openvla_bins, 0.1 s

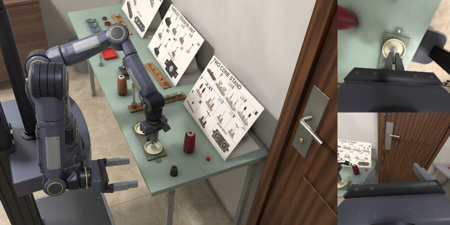R -121 185 1187, 95 -7 29, 29 46 -84, 110. L -66 123 1689, -3 74 67, -84 35 -42, 7. Base. Camera 1302, 4 -74 -67

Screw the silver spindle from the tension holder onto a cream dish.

128 128 128 128 128 128 255 128 128 128 127 158 156 0 128 128 128
